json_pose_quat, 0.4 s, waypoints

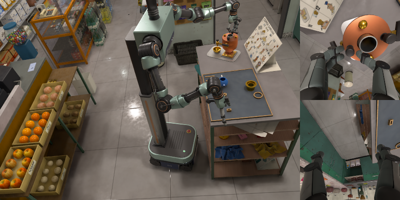R 520 -349 1143, 29 0 -96, 0 100 0, 126, tips 0 -75 146, 12 74 147, -12 74 147. L 492 644 1088, 0 0 -100, -62 -78 0, 29, tips 0 24 145, 12 -22 146, -12 -22 146. Base. Camera 559 -1295 2268, -33 63 -70, 94 29 -19
{"right": {"position": [0.520, -0.349, 1.143], "rotation": [0.148, 0.000, 0.989, 0.000], "gripper": 0.126, "thumb": [0.000, -0.075, 0.146], "index": [0.012, 0.074, 0.147], "middle": [-0.012, 0.074, 0.147]}, "left": {"position": [0.492, 0.644, 1.088], "rotation": [0.001, -0.944, 0.329, 0.002], "gripper": 0.029, "thumb": [0.000, 0.024, 0.145], "index": [0.012, -0.022, 0.146], "middle": [-0.012, -0.022, 0.146]}, "base": [0.000, 0.000, 0.000]}

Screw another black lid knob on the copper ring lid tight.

{"left": {"position": [0.493, 0.643, 1.089], "rotation": [0.000, -0.995, -0.102, 0.003], "index": [0.012, -0.023, 0.146]}}
